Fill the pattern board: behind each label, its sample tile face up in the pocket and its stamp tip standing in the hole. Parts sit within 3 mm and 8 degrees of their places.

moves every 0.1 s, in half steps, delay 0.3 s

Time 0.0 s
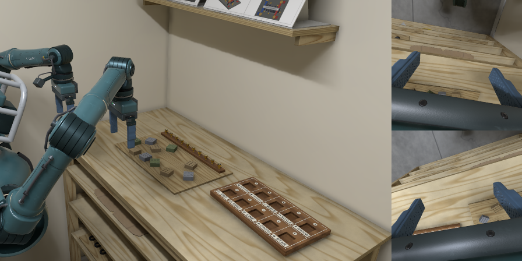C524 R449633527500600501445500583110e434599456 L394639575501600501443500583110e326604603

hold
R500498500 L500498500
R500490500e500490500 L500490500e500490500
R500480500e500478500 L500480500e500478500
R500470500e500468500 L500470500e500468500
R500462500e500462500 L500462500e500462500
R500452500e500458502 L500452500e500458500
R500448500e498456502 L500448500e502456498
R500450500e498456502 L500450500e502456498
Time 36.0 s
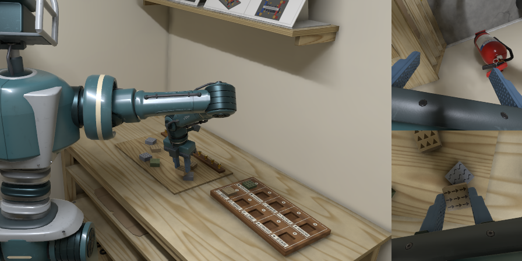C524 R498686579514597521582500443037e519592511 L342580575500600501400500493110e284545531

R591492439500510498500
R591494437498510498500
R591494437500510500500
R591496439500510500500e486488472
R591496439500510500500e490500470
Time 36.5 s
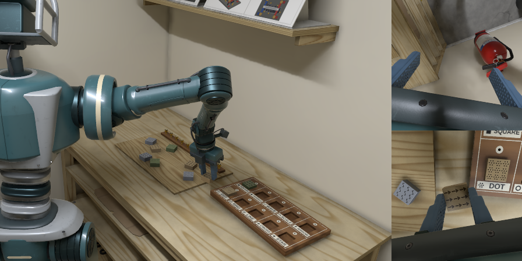C524 R522683562516597520577500436037e513578497 L342580575500600501400500493110e284545531

R591498439500510500500e494510470
R593498437500510498500e496518470
R591500439500510498500e500528472
R591502439498510500500e502536474
R591504437498510500500
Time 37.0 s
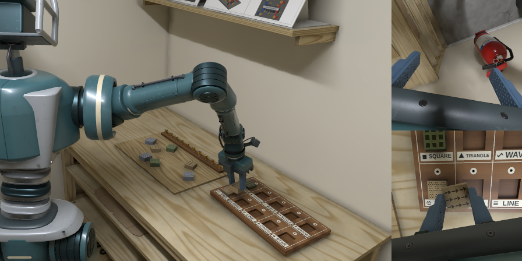C524 R546682546518597518570500429037e510575490 L342580575500600501400500493110e284545531

R591506439500510500500
R591506439500510498500
R591508439500510498500
R587510441498510498500
R581512445500510500500
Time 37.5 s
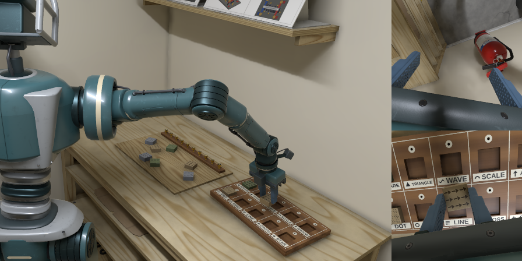C524 R570683530520597516564500423037e511585484 L342580575500600501400500493110e284545531

R569516453500508500500
R556520461500506498500
R538520474498504498500
R524518484
R512512494
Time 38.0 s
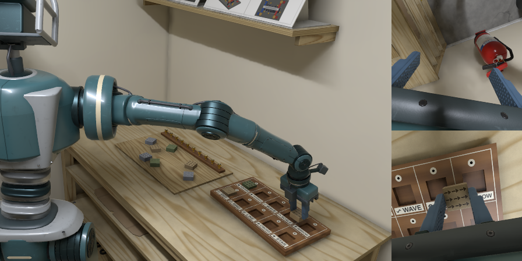C524 R591686515520597515557501418037e515599488 L342580575500600501400500493110e284545531

hold
hold
hold
R500502498
R500504498
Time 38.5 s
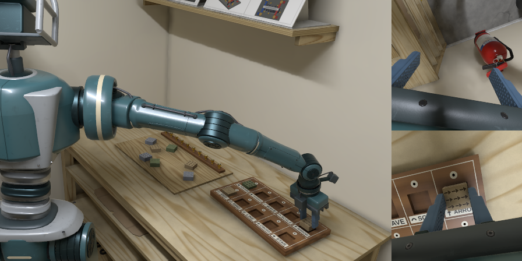C524 R597690511522597514555500417037e517607493 L342580575500600501400500493110e284545531

hold
R498504500
R498508502
R500510500
R500510500
R500510500
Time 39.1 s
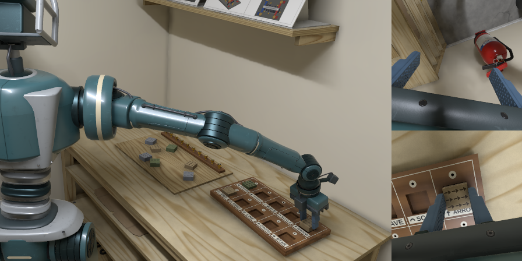C524 R597690511522597514555500417037e517607492 L342580575500600501400500493110e284545531

hold
hold
hold
R500500500500500500511
hold
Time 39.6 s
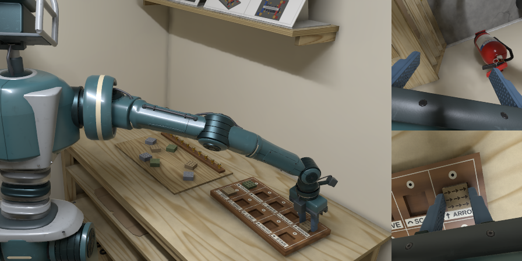C524 R597693511522597514555500417037e517609493 L342580575500600501400500493110e284545531

hold
hold
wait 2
R500486500
R496472502500498500500
R484464514500490500500
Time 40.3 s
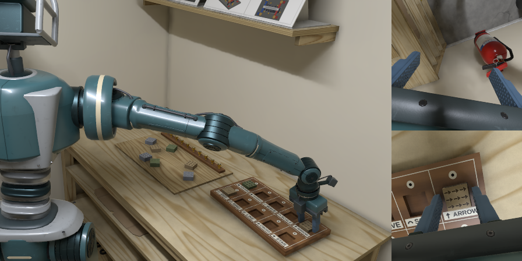C524 R597693511522597514555500417048e517609493 L342580575500600501400500493110e284545531

R470464530502480498500
R455470545502472498500e486458464
R445476557502466498503e484464466
R439482563502462498500
R437486563504462498500
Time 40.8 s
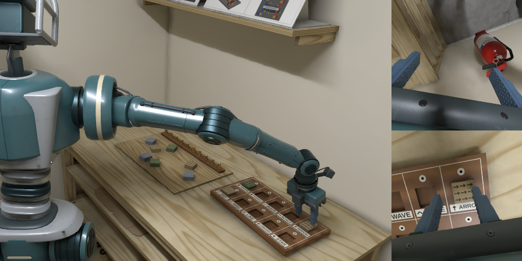C524 R593686514521596516561500421048e515602489 L342580575500600501400500493110e284545531

R437490563504460500500
R437492563504460500500
R437496565502460500500
R437496565502462500500
R437496563504462500500
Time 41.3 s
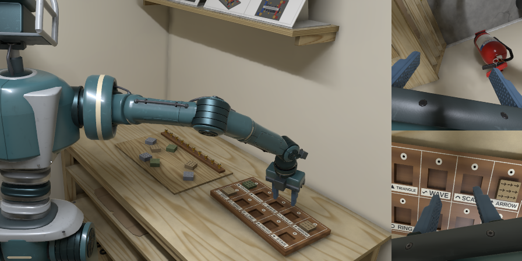C524 R578682530516596524583500445051e512594483 L342580575500600501400500493110e284545531

R437498563504462500500e500508498
R437498563504460500500e504512504
R437500565504460500500
R437500563504460500500
R435500563504460500500
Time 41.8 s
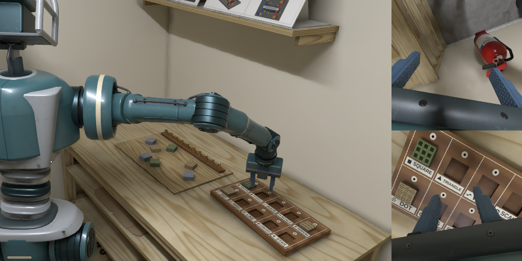C524 R562681546508595530597500477051e512592482 L342580576500600501400500493110e284545531

R435502563502460502500
R437502563502462502500
R437504563504462502500
R437504563504460502500
R437504563504462502500
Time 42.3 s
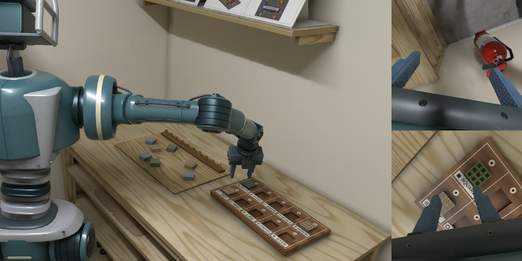C524 R545681563496594534599500513051e514594487 L342580575500600501400500493110e284545531

R437504563502462500500
R437506561502460502500
R437508563504460502500
R437510563504462502500
R439510561502462502500
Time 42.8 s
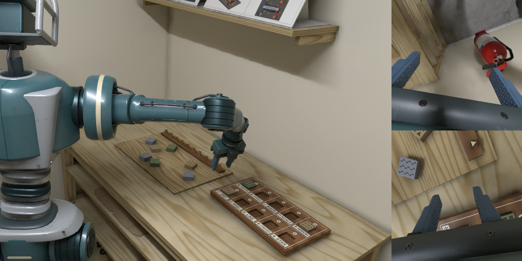C524 R529682580483593532588500547051e518597498 L342580575500600501400500493110e284545531

R441510561502462502500
R443512559502464502500
R451514549502470502500
R460516540502476502500
R472518528502482502500
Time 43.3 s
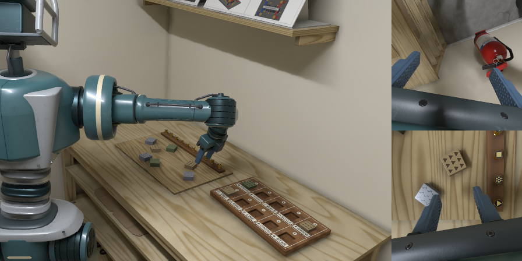C524 R513684596471592526566500575051e520603514 L342580575500600501400500493110e284545531

R480518518500488500500
R492512508
R498504502500498500500
hold
R500500500
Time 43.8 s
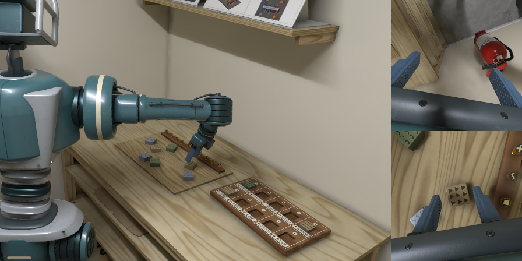C524 R503688606465591520550500587051e519607526 L342580576500600501400500493110e284545531

R500502500
R500514498
R500524498
R500528498
R500522500500500500469
